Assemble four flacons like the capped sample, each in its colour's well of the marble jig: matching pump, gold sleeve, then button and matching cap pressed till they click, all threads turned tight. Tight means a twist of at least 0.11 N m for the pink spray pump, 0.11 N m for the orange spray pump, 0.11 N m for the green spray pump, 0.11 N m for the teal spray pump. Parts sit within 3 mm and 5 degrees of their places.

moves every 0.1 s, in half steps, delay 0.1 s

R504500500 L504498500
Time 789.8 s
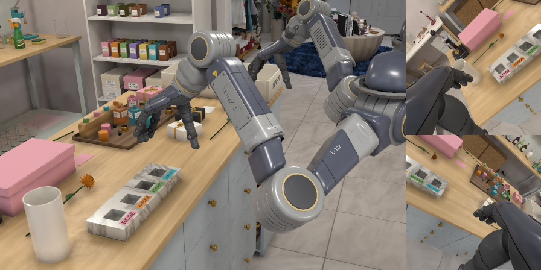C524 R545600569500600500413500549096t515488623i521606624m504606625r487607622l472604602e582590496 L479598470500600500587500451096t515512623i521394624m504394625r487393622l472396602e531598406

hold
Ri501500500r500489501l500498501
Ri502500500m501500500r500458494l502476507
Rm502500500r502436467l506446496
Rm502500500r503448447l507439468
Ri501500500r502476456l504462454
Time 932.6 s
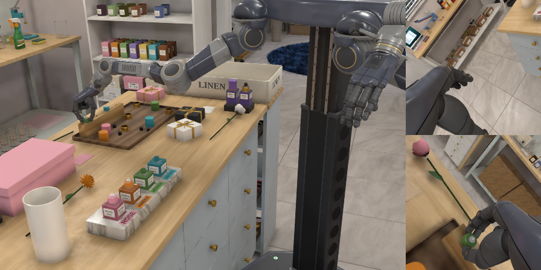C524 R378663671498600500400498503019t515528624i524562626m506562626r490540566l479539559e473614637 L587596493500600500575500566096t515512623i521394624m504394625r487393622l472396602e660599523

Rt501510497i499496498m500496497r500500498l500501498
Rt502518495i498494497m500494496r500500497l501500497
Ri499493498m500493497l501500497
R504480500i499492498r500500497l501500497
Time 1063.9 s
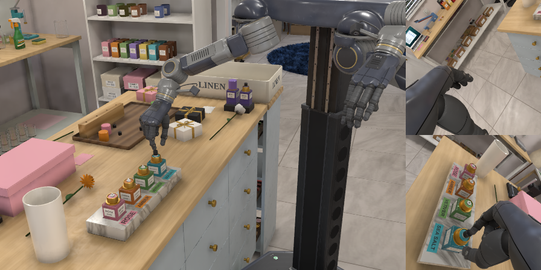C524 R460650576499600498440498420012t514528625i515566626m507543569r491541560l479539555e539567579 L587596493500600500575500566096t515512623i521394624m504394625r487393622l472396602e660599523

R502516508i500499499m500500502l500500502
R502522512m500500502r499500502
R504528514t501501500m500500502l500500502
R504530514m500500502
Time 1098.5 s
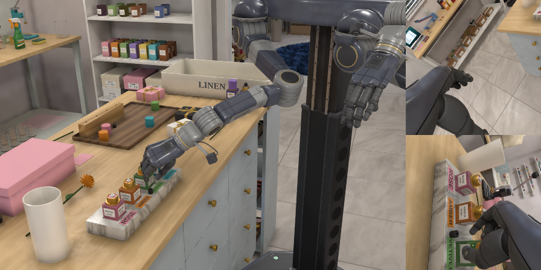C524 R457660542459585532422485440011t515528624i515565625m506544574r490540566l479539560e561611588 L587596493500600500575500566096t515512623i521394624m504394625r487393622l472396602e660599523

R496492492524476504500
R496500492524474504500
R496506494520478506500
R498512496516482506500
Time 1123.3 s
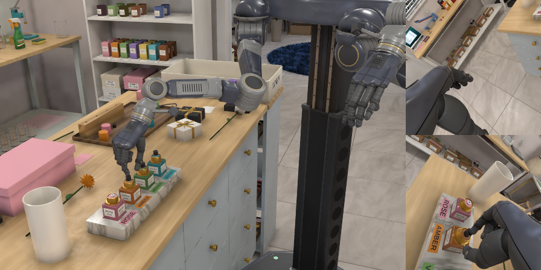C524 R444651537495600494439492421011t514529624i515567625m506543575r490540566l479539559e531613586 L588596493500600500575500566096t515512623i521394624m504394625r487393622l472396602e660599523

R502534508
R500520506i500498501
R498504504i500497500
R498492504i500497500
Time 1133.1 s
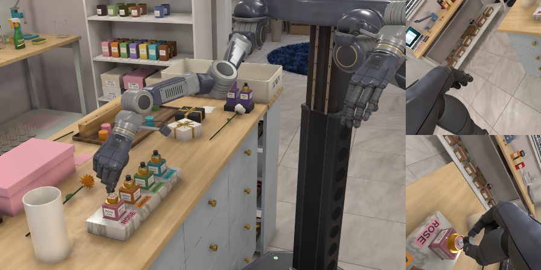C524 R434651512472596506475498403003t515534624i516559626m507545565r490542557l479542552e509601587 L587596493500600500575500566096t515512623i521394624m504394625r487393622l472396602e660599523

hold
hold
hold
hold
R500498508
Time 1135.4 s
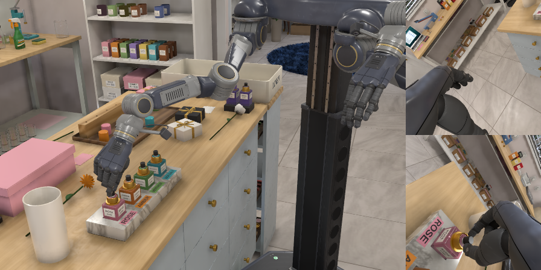C524 R434653512472596503475496403005t515532624i516560626m507545565r490542557l479542552e511604587 L587596493500600500575500566096t515512623i521394624m504394625r487393622l472396602e660599523

Rt500496500i499504500
Rt500496500i499506500m500500502r500499504l500499502
Rt500498500i500504500m500497505l501497503
Rm500498505l501498504
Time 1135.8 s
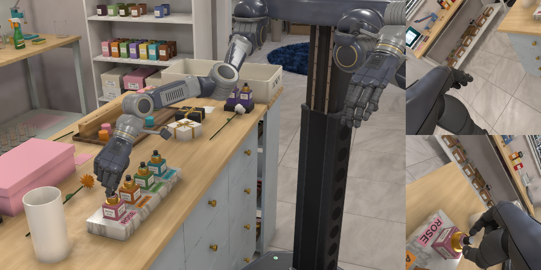C524 R434654512472596503475496403011t515528625i515565626m507545566r490541559l478541553e511604587 L587596493500600500575500566096t515512623i521394624m504394625r487393622l472396602e660599523

Rm500500503r500500502
Rm500500502r500500502l500500502
Rm500500502r500500502l500500502
Rr500500502
R500494504m500500502r500500502l500500502
R500488504m500500502r500500502
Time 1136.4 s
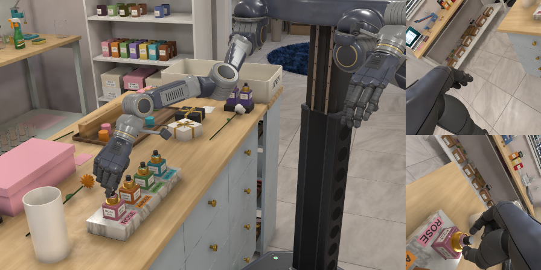C524 R434653512472596503475496403011t515528625i515566626m507543571r490541563l479539558e511604587 L587596493500600500575500566096t515512623i521394624m504394625r487393622l472396602e660599523

R500480504
R502478506500500498500m499501502r500499501
R500484514496500484500r500499501
R498492522493500470500
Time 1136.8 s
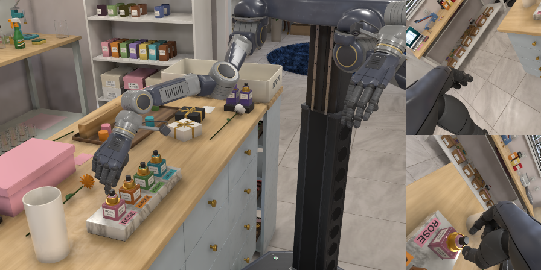C524 R434650513472596504475496403011t515528625i515566626m507543573r490541565l478539559e511602587 L587596493500600500575500566096t515512623i521394624m504394625r487393622l472396602e660599523

R495496528493498464500
R497498526493498466500
R500498518496500480500
R502498508498500492500
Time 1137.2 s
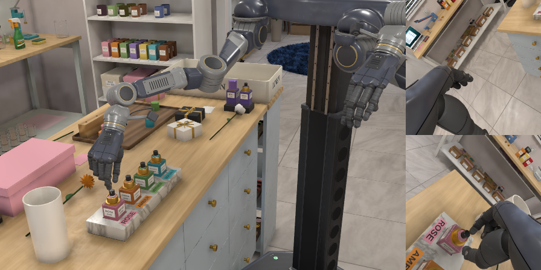C524 R434650517496600498475498403012t515528625i515566626m506543574r490540566l478539559e501597590 L587596493500600500575500566096t515512623i521394624m504394625r487393622l472396602e660599523

hold
hold
R502500504
hold
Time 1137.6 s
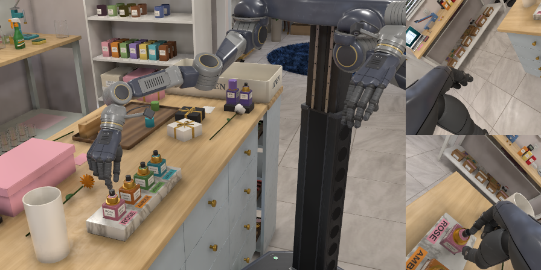C524 R434650517500600498475498403012t515528625i515566626m506543574r490540566l478539559e499596591 L587596492500600500575500566096t515512623i521394624m504394625r487393622l472396602e660599523

hold
hold
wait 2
R502500504
R502506506
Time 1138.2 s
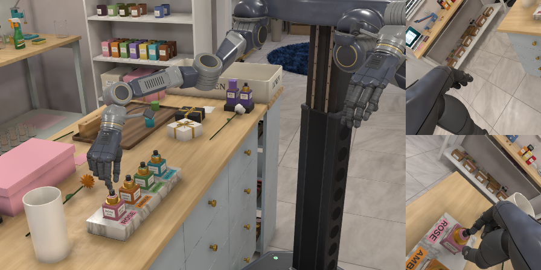C524 R434650517500600498475498403012t515528625i515566626m506543574r490540566l478539559e499597591 L587596493500600500575500566096t515512623i521394624m504394625r487393622l472396602e660599523

R504518508
R506528508
R508540510i499499500
R510550512
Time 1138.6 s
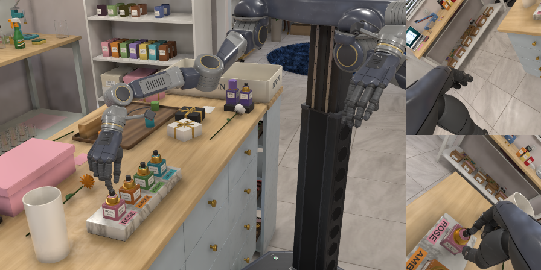C524 R434651517499600496474496403012t515528625i515566626m506543574r490540566l478539559e500598591 L588596493500600500575500566096t515512623i521394624m504394625r487393622l472396602e660599523

R510556512i500498500
R508560512
R508560512
R508558512i500497500
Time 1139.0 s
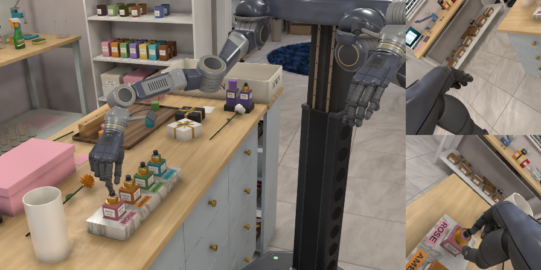C524 R434651517498600492474492404012t515528625i515567625m506544574r490540566l478539559e501599591 L588596493500600500575500566096t515512623i521394624m504394625r487393622l472396602e660599523

R506542510
R504522508i500496500
R500506506512498496500
R500490506
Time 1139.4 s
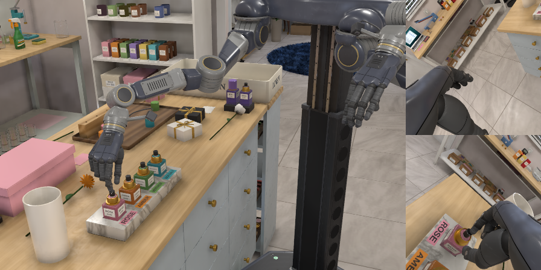C524 R434651517499600494474494404012t515528625i515567625m506544574r490540566l478539559e500599591 L588596493500600500575500566096t515512623i521394624m504394625r487393622l472396602e660599523

R500488508i500497500
Ri500499500
Ri500501500
R504496504i500502500
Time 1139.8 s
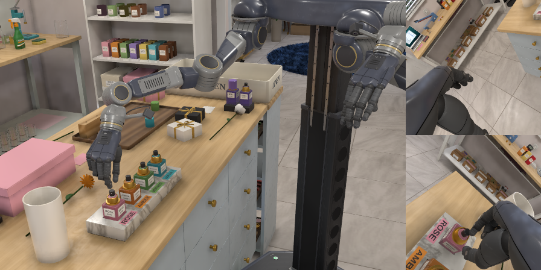C524 R433650517500600498475498403010t515528625i515563625m506543574r490540566l478539559e499597591 L587596492500600500575500566096t515512623i521394624m504394625r487393622l472396602e660599523

Rt500501500i500501500
R500494504
R500488504
R502476504t500501500
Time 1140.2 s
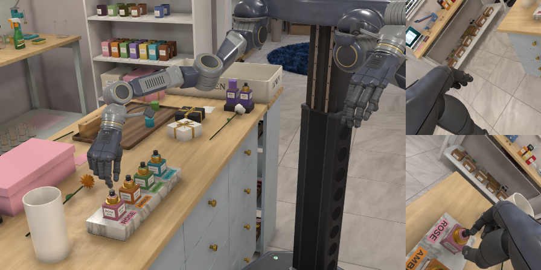C524 R434649517500600498475498403010t515528625i515564625m506544574r490540566l478539559e499597591 L587596493500600500575500566096t515512623i521394624m504394625r487393622l472396602e660599523

R504464504e506480494
R502454504
R502452504
R502470506
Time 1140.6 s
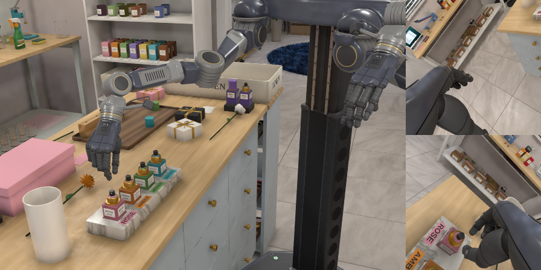C524 R434642517499600498475498403009t515529624i515564625m506544574r490540566l478539559e500593590 L587596493500600500575500566096t515512623i521394624m504394625r487393622l472396602e660599523

R502490504
hold
hold
hold
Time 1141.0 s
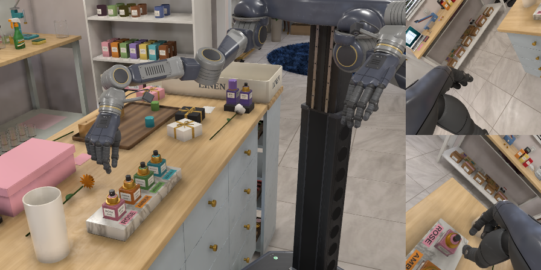C524 R434638517500600498475498403009t515529624i515564625m506544574r490540566l478539559e501592589 L587596493500600500575500566096t515512623i521394624m504394625r487393622l472396602e660599523

Rt500496501i500505501m500500504
Rt500485502i500514502m499503520
Rt500470501i503526502m499525542
Rt500466498i505529500m499548544
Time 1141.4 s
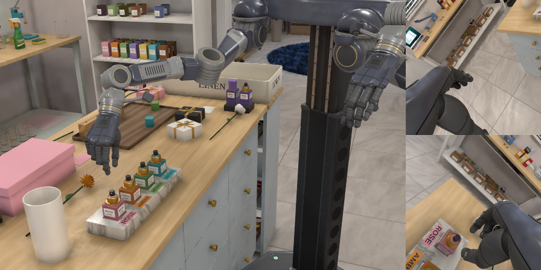C524 R434638517500600498475498403023t515521626i516573627m505544587r490540566l478539559e501592589 L587596493500600500575500566096t515512623i521394624m504394625r487393622l472396602e660599523

Ri505521498m501557529
Rt500487498i505513498
Rt500493499i504509498m501519501
Rt500496499i503507498m501507499
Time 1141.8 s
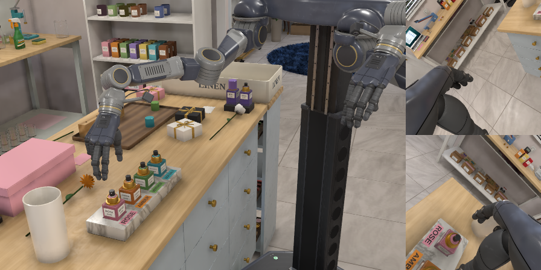C524 R434638517500600498475498403095t515491624i522601626m506602626r490540566l478539559e501592589 L587596493500600500575500566096t515512623i521394624m504394625r487393622l472396602e660599523

hold
hold
hold
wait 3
R493482532500504500500t500504501i500499500m500497500
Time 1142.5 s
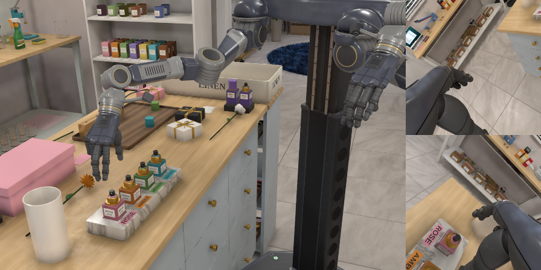C524 R434638517500600498475498403096t515488623i524603625m506606625r490540566l478539559e501592589 L587596493500600500575500566096t515512623i521394624m504394625r487393622l472396602e660599523

R485468564500508500500t500515501i500491500m500489500
R478474596500514500500t500516501i500490500m500487500
R472486619500522500500t500513500i500492499m500487500e530524491
R467494633500528500500t500512500i500491499m500487500e522522494
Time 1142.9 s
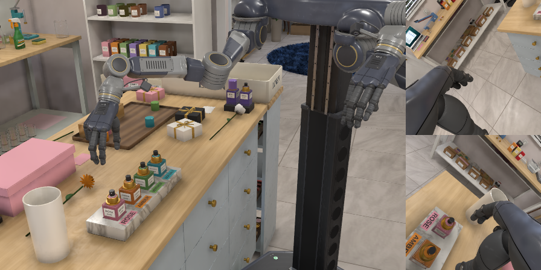C524 R430633533499600498466498406076t515502624i524593626m506595625r490540566l478539559e506595587 L587596492500600500575500566096t515512623i521394624m504394625r487393622l472396602e660599523

R467498635500530500500t500507500i500489500m500487501e510520500
R465502635502534498500t500508500i500488500m500489500
R465500635502536498500t500506500i500499500m499500500
R465500637502538500500t500502500i500498500m500497500e486516512
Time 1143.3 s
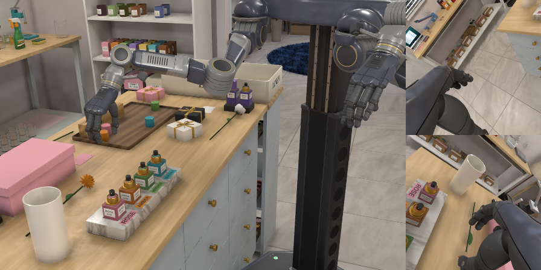C524 R422633562499600498444498417053t515512624i524581625m506580625r490540566l478539559e509599587 L587596493500600500575500566096t515512623i521394624m504394625r487393622l472396602e660599523

R465500637502540500500t500501500i500498500m500498500e482508512
R467500635500540498500t500504500i500494500m500494500r500501498l501500498e474506515
R467500633500540500500t500501500i500499500m500499500r500501500l501500501e466506521
R465500633502540500500i500499500r500500501e464504523
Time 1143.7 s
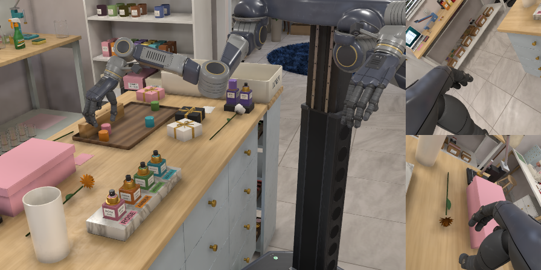C524 R415633591498600498422498437047t515516624i524578625m506578625r490540565l479539558e505602589 L587596493500600500575500566096t515512623i521394624m504394625r487393622l472396602e660599523

R465500635502540500500e455502529
R465500635500538500500t500499500e451498533
R465502633500536500500e449498539
R467510631500532500500e449502545
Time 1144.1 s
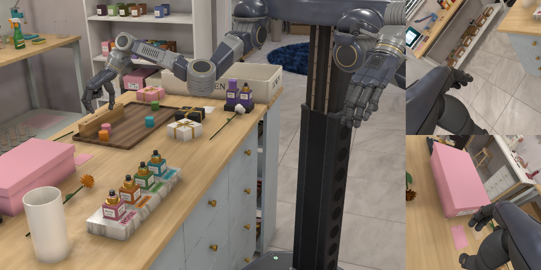C524 R406633624498600499406498467048t515515624i524578625m506579625r490540567l479539560e492602598 L587596493500600500575500566096t515512623i521394624m504394625r487393622l472396602e660599523

R469524629500530500500e451506549
R470548619500526500500e459516551
R474574606502520500500e469528551
R480596578502514502500e483542546
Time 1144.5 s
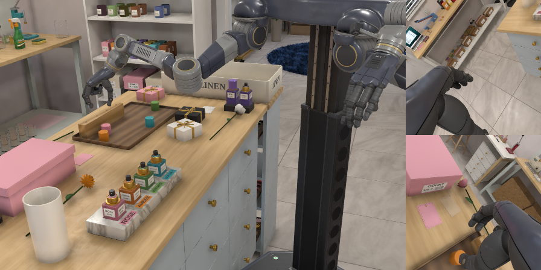C524 R399641648498600499401498484048t515515624i524578625m506579625r490540567l479539560e484604607 L587596493500600500575500566096t515512623i521394624m504394625r487393622l472396602e660599523

R487608552500508502500e497548536
R495596528e505542526
R500574510500502500500e510532514
R502540502e508518504
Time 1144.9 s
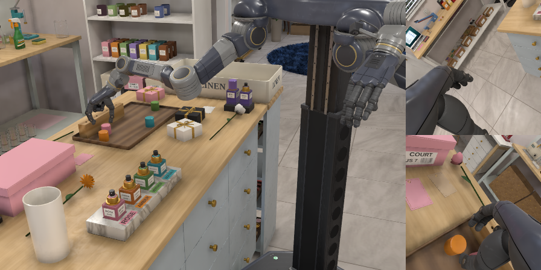C524 R397663658498600500401498490048t515515624i524578625m506579625r490540567l479539560e482613615 L587596493500600500575500566096t515512623i521394624m504394625r487393622l472396602e660599523

Re504506500
hold
hold
hold
R500500502
